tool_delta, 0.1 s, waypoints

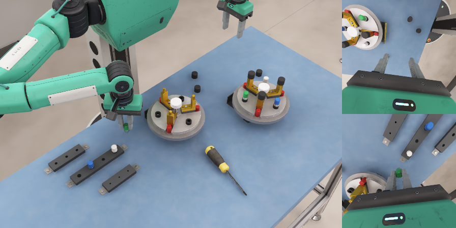R -147 999 842, 0 100 0, -100 0 7, 17. L 209 870 1162, 0 100 -1, -66 0 75, 56. Base. Camera 1116, 0 75 66, 100 0 0

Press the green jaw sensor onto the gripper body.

R458453480501500499483 L500501500500500500500 B500499500
